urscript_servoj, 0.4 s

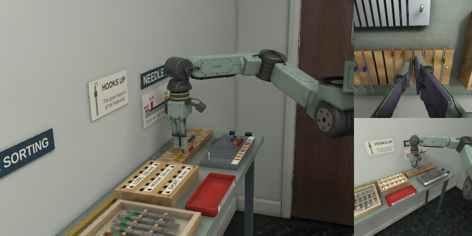R joints 51 106 -83 105 -73 93 -124, 702 29 61, -1 -1 -100, 2 100 -1, 8. Torso joints 579. Base. Camera 220 1232 523, 37 -89 -28, -93 -37 -3
servoj([0.8876, 1.8426, -1.4421, 1.8269, -1.2740, 1.6294, -2.1608])
rq_move(238)
set_torso([0.579])
set_base([0.000, 0.000, 0.0000])

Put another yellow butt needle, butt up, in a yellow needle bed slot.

servoj([0.8890, 1.8237, -1.4632, 1.8455, -1.3018, 1.6040, -2.1519])
rq_move(236)
